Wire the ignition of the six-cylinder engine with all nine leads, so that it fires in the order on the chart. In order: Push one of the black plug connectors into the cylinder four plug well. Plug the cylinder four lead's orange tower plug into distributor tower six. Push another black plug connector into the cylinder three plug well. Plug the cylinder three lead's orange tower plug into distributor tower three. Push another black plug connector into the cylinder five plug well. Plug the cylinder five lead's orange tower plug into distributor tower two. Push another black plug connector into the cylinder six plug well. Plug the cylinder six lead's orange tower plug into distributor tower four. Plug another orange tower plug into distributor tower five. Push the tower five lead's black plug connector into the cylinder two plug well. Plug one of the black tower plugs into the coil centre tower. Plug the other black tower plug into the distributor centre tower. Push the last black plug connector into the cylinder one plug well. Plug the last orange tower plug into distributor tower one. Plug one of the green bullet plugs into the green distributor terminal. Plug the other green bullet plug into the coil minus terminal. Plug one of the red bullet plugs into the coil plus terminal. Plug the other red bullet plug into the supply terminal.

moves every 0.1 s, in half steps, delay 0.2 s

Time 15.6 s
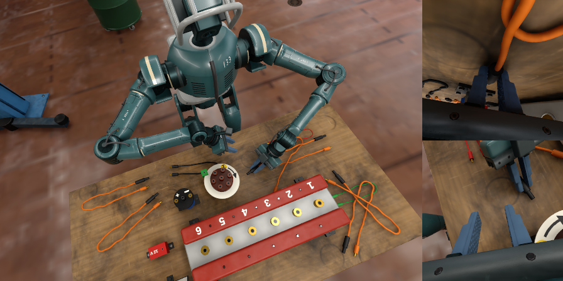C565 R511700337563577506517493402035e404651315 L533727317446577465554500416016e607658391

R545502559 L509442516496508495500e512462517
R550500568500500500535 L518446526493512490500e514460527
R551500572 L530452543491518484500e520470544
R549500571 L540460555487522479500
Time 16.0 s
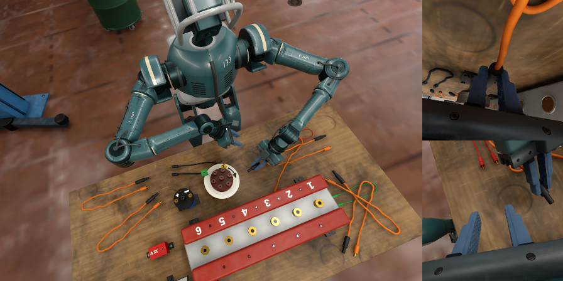C565 R518700346563578506517493402035e415652311 L534717319446577466552498415016e608653393

R542500564 L543462558487524477500
R535500554 L543464558487526477500
R525502534 L544464556487526479500
R514502519 L545464553487526479500
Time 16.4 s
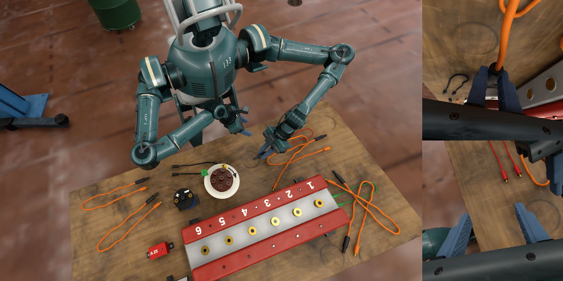C565 R528700361563578506518493402066e435655310 L541708329453581466538483409016e613647405

L547462551489524476500
R501500502 L548462548489524476500
L552462547487526477500
L556462546487526479500
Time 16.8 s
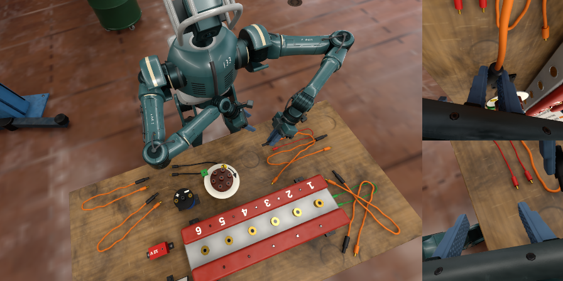C565 R532701365563578505517493402070e443656311 L551700341460585466516470406016e616645421

L559458545487524479500
L561456544487524477500
L565452543487526477500
L564452545487526477500
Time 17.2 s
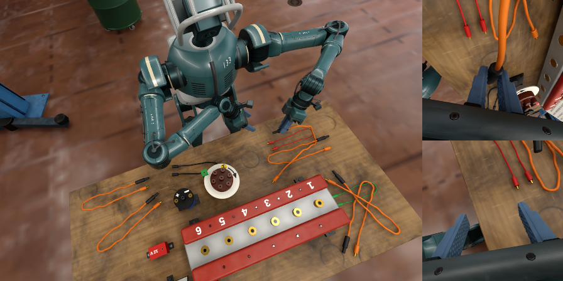C565 R532701366563578506518493402070e443656311 L563691351468588463493459409016e615646437

L561454549487524477500
L559454555487524477500
L555452563487526477500e470536566
L551452570487526477500
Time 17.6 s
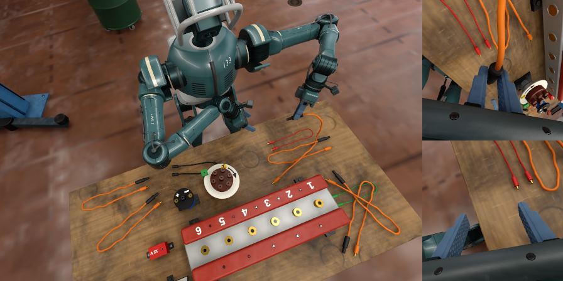C565 R532701365563578506518493402070e443656311 L577681361477588459469454417016e611650453

L545456572487526477500
L540458571487526477500
L532462570487526477500
L525466570487524477500
